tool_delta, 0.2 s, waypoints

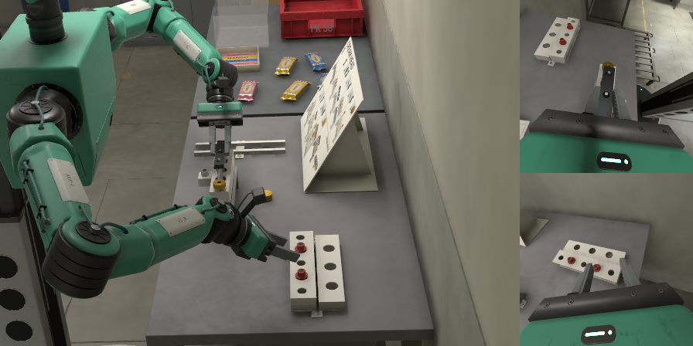R 2 1036 1457, 72 60 34, 42 1 -91, 50. L -150 1024 1867, -2 64 -77, -100 0 2, 23. Base. Camera 1195, -3 51 86, 100 5 0

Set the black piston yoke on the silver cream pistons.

R500500500 L499500501500500500477 B500500500
